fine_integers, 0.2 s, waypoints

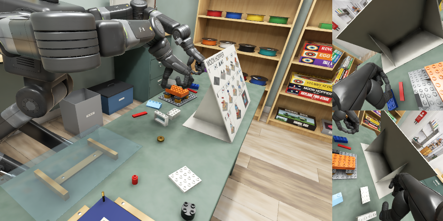R 532 -101 897, 1 -1 -100, 98 20 0, 24, tips 17 19 106, 16 74 108, 6 43 74, -10 40 66, -22 39 59. L 642 226 854, 0 0 -100, -94 33 0, 0, tips 18 -39 107, 19 -52 108, 6 -44 74, -10 -41 65, -22 -39 60. Base. Camera 492 -760 1173, 1 87 -49, 100 3 8
53214,-10109,89650,19809,24271,-19,2448,1657,1922,10632,1644,7433,10778,631,4306,7389,-980,4045,6614,-2160,3897,5910,64160,22551,85397,18181,-25559,-3,0,1774,-3884,10670,1910,-5170,10795,634,-4358,7391,-984,-4069,6544,-2156,-3908,5968,0,0,0

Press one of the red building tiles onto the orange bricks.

53220,-10100,89663,19805,24274,-22,2439,1615,1902,10661,1612,7451,10776,630,4283,7321,-985,4064,6605,-2103,3920,5842,63871,22702,84014,16267,-26895,60,0,1774,-3884,10570,1944,-5161,10814,626,-4383,7375,-964,-4050,6516,-2132,-3943,5959,0,1,0
